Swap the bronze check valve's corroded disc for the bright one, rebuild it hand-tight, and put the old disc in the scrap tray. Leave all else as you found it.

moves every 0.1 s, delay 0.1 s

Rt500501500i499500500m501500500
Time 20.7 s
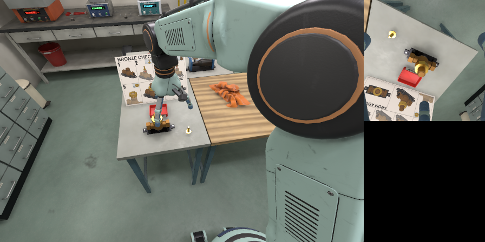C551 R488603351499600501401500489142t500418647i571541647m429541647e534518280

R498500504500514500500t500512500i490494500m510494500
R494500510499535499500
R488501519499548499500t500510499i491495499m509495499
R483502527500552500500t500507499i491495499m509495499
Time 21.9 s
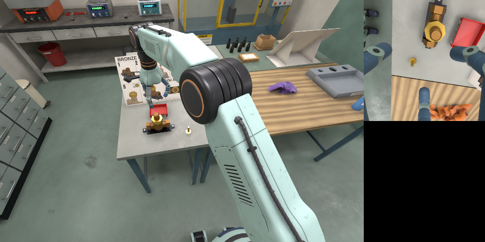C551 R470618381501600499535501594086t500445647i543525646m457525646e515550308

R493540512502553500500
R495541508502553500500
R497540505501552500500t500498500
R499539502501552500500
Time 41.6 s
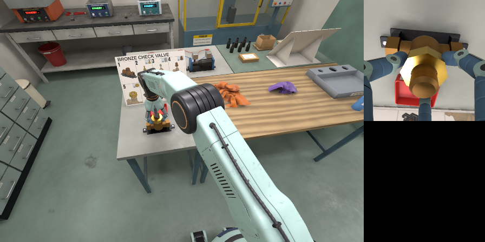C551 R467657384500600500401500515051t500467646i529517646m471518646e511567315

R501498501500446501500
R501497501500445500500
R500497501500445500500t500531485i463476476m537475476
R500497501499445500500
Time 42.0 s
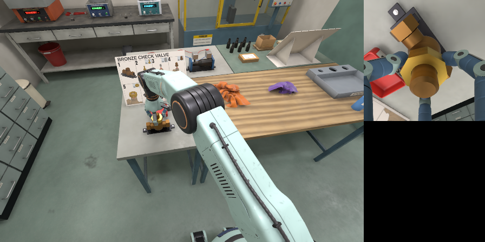C551 R467657384500600500422500438051t500467646i529517646m471518646e511567315

R500497501499445500500
R500497501500445501500
R500497501500445501500
R500497501499449500500
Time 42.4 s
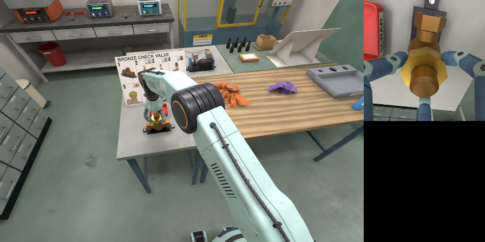C551 R467657384500600500494500400051t500467646i528517646m471518646e511567315

R500497501500469500500
R500497500500488500500
hold
hold
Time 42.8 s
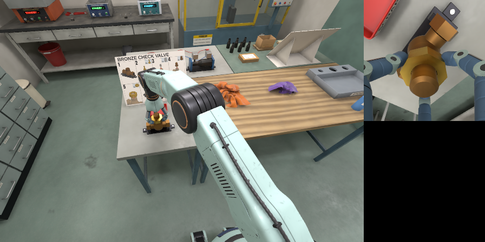C551 R467657384500600500532500405051t500467646i528517646m471517646e511567315

R500497501500502500500t500524490i471481484m529480484
R500497501500503500500t500509498i489493497m511493497
Rt500499500i501500500m499500500
R500498500500504500500t500497500i502501500m498501500
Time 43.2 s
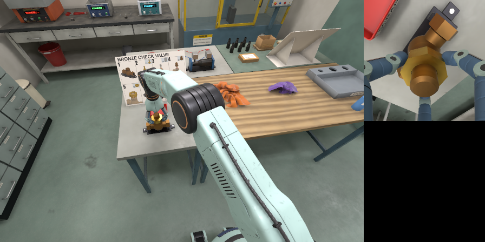C551 R467657385500600500530500404054t500466646i530518647m470519647e511567315

R500499500500513500500t500495500i503502500m496501500
R500500500500524499500t500493500i505503500m495501500
R500501500500536499500i505502500m495501500
R500501500500544500500
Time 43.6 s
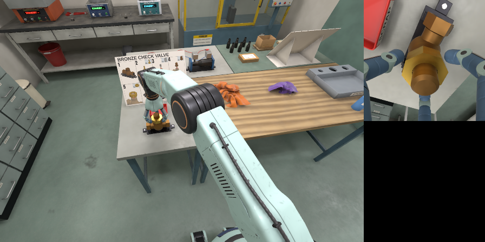C551 R467656385500600500503500400063t500460646i534520647m465520647e511567315

R500501499500547500500m499500500
R500501499500548500500
R500501500500548499500
R500500501500548499500
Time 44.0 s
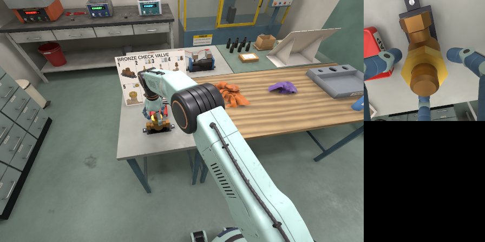C551 R467657385500600500430500428067t500458646i536521647m464521647e511567315

R500500500500549500500
R500500499500548500500
R500500500500548499500
R500500500500549499500
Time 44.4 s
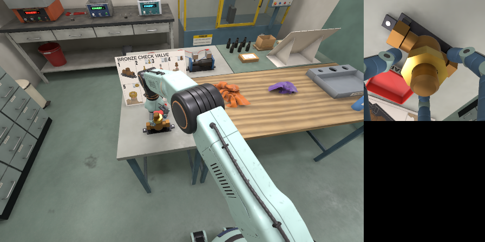C551 R467657385500600500401500484067t500458646i536521647m464521647e511567315

R500500500501548500500
R500500500501547500500
R500500500500548500500
R500500500500548500500
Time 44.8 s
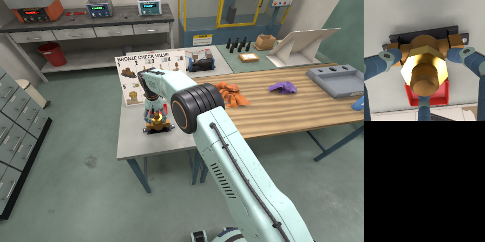C551 R467657385500600500416500554067t500458646i536521647m464521647e511567315

R500500500500549500500
R500500500500545500500
R500500500500528500500
hold
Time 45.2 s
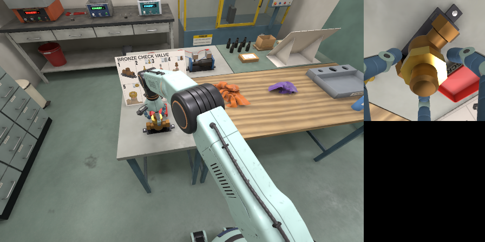C551 R467657385500600500468500595067t500458646i536521647m464521647e511567315

R500499500500501500500
hold
R500500501t500505501i495497500m505497500
R500500501500499500500t500511501i489494500m511494500
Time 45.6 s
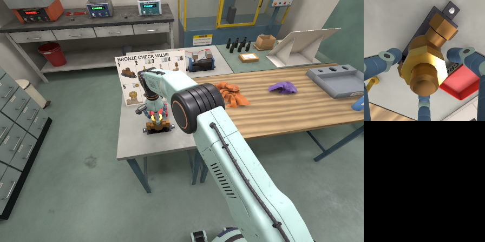C551 R467657385500600500472500596067t500459646i536521647m464521647e511567315

R500500500500498500500t500512500i489494500m511494500
R500500500500497500500t500504499i495497499m505497499
R500501500500496500500t500515494i481488491m519489491
R500501500500491500500t500527488i467480481m534481481
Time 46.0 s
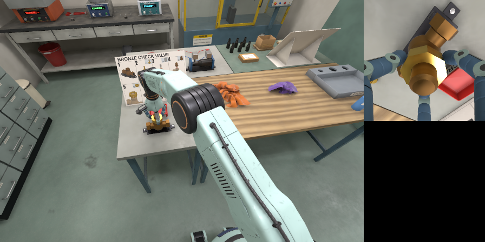C551 R467657385500600500468500595054t500465647i530518647m470517647e511567315

R500500500500483500500t500533484i462477475m539478475
R500499500500469500500
R500499500500457500500m537478476
R501499500500451500500t500531485i464476476
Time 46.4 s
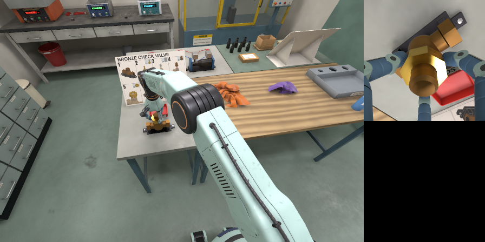C551 R467657385500600500437500578051t500467646i528518646m471517646e511567315

R501499500500451500500
R500498500500451500500
R500498500499450500500
R501498500499450500500
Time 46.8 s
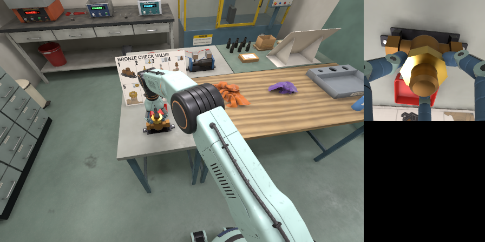C551 R467657384500600500401500514050t500467646i528518646m472517646e511567315

R501498501500451501500
R501498501500451501500
R501497501500450500500
R500497501500451500500
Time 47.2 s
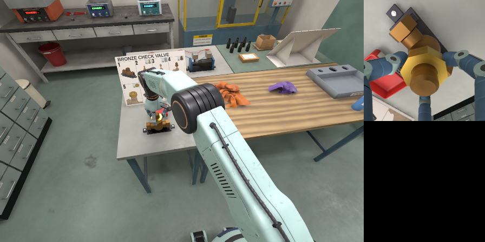C551 R467657385500600500423500436050t500467646i528518646m472517646e511567315

R500497501500450500500
R501497501500450500500t500530486i464474476
R501497501500451501500
R500497501500451501500
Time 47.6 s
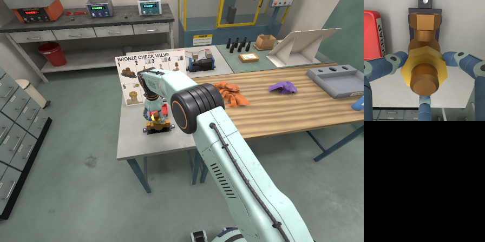C551 R467657384500600500478500402050t500467646i528518646m472517646e511567315

R500497501500453500500
R500499500500471500500
R500500500500490500500
hold
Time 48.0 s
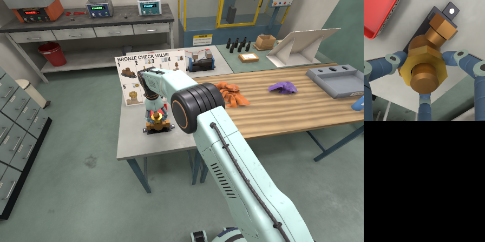C551 R467656385500600500531500405050t500467646i529517646m472517646e511567315

Rm536476477
Rt500524491i471480484m528481485
R500500500500499500500t500508498i489493497m510493497
R500501500t500499500i501500500m500501500
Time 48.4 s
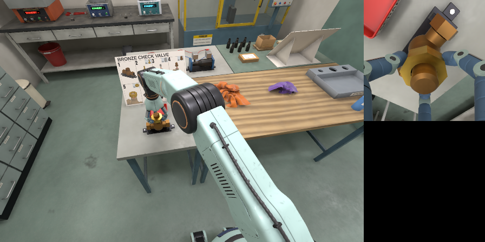C551 R467656385500600500532500405051t500466646i529517646m472517646e511567315

Rt500497500i503501500m498502500
R500500501500501500500t500495500i504502500m497502500
R500499500500503500500t500494500i505502500m495502500
R500497500500505500500t500496500m495501500
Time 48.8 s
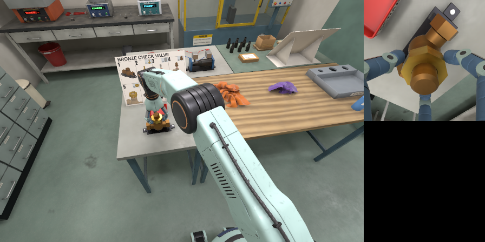C551 R467656385500600500531500405061t500461646i533520647m468520646e511567315

R500492500500509500500
R500487500500513500500m499500500
R500488500500515500500
R500492500500514500500
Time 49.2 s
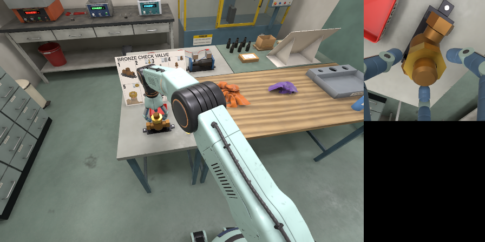C551 R467652385500600500514500401066t500459646i535521647m465521646e511565314

R500495500500509500500
hold
hold
hold
R500500500500499500500t500511500i490494500m510494500
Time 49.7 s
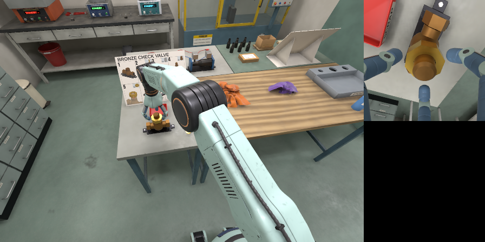C551 R467650385500600500506500400066t500459646i535521647m465520646e511564314

R500500500500498500500
Rt500511500i490494500m510494500
Rt500511500i489494500m510494500
Rt500511500i489494500m510494500
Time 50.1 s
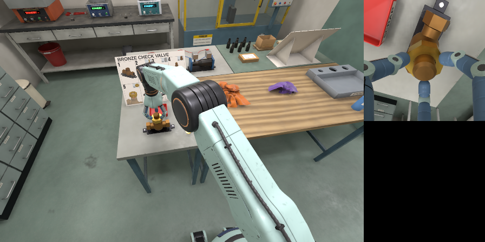C551 R467651385500600500507500400042t500471646i525515647m475515646e511564314

Rt500502500i496498499m503498499
Rt500510496i486492493m514492493
Rt500519490i475485484m525486484
R500500500t500526486i468481477m532482478
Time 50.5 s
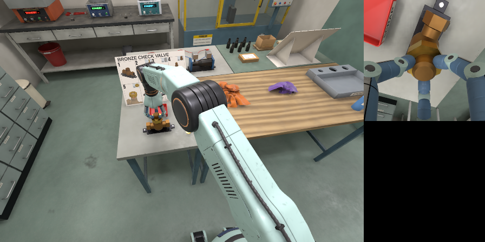C551 R467651385500600500507500400026t500479645i518510646m481510645e511564314

Ri469482478
R500499500500499500500t500524487
R500495500500498500500
R500491500500495500500i469483478
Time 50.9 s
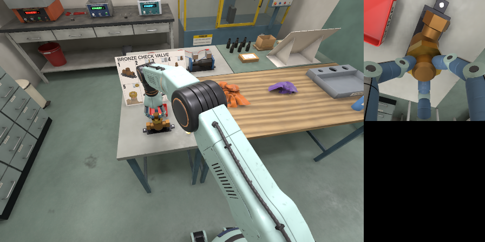C551 R467650385500600500509500400025t500479645i518510645m482510645e511564314

R500491500500490500500
R500494500499485500500
R500495500499482500500
R500493500500483500500
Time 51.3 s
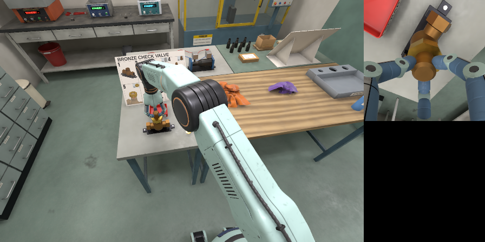C551 R467648385500600500526500403025t500479645i517510645m482510645e512563314

R500485500501490500500
R500478499500498500500
R501476497
R503479493500502500500
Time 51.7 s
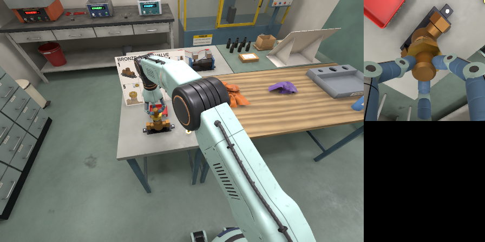C551 R467641384500600500537500407025t500479645i517510645m482510645e512561313

R509488480500502500500
R514498468500502500500
R517511461
R517524462500501500500
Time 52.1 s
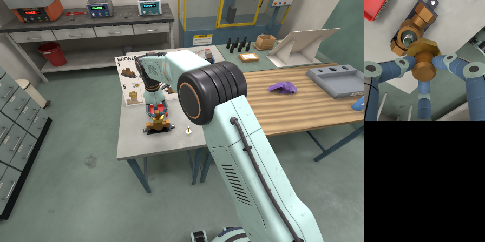C551 R472639372500600500535500406025t500479645i517510645m482510645e517545305

R514535469500502500500
R511541478
R507544486499502500500
R503542493
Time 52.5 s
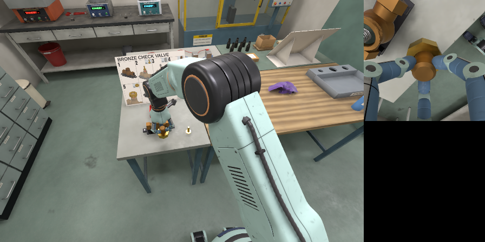C551 R477657362500600500532500405025t500479645i517510645m482510645e517544304

R501535497500501499500
R501526499500502500500
R500517500500502500500
R500510500
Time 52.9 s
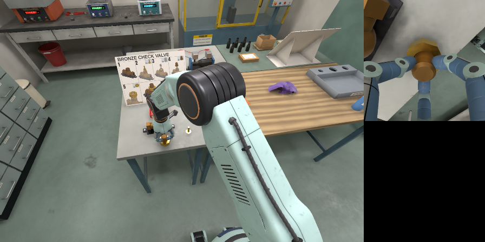C551 R478669361500600500530500405025t500479645i517510645m482510645e515549307

R500504500
R500501500
hold
hold
R500500500500501500500t500519491i476487485m524487486
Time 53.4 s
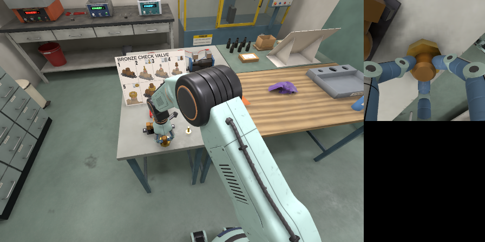C551 R478671361500600500529500404025t500479645i517510645m482510645e514551308

R500500500500502500500t500507497i491495496m509495496
R500499500500503500500t500499500i501500500m499500500
R500498500t500497500i503501500m498501500
R500495500500501500500t500495500i504502500m496502500
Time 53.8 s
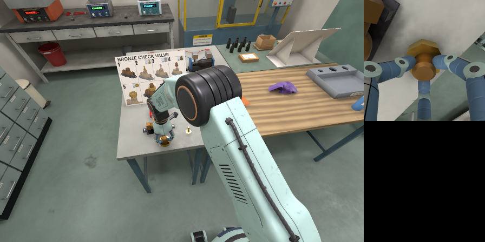C551 R478671361500600500526500404029t500477646i519511646m480511646e514551308

R500489500500501500500t500491500i508505500m493504500
R500478500t500493501
R499467502m496503501
R496460510500501500500
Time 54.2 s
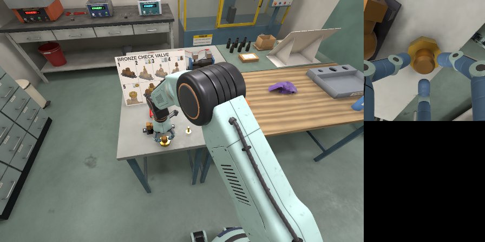C551 R478666362500600500525500403043t500470646i525514646m475514646e515548307

R491458520
R486466531
R482477539
R482491539
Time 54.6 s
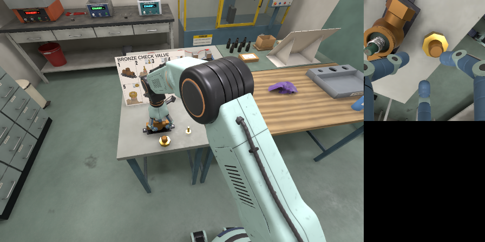C551 R474649370500600500525500403047t500469646i528516646m473516647e516546306

R485501535
R490508523
R495511511501501500500
R498507503
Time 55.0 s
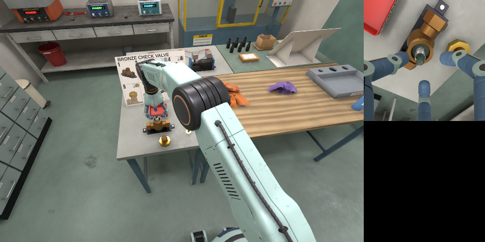C551 R467648383500600499525499403047t500469646i528516646m473516647e512562313

hold
R500500500
hold
R500501500t500506500i496498500m505497500
R500507500t500512500i490495500m511494500
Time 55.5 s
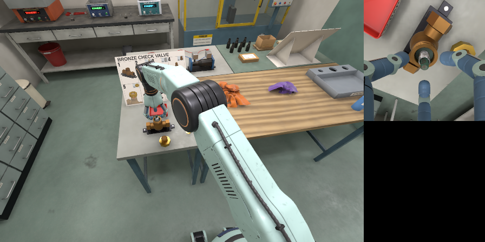C551 R467650385500600500524500403047t500469647i528516646m473516647e511564314

R500514500t500512500i490495500m511494500
R500514501t500512500i490494500m511494500
R500509500i490494500m505497499
R500504500t500505500i494496500m505497499
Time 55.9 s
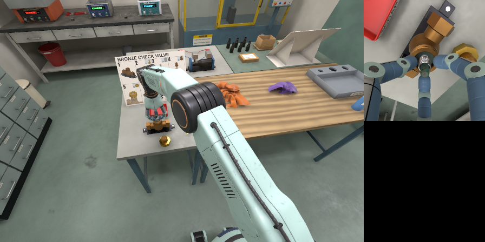C551 R467654385500600500524500403023t500482647i518511646m484510647e511566314

R500501500t500502500i498499500m504497500
Rt500504498i496497497m506497497
Rt500508496i491494494m511494494
Rt500510495i488493493m512494493
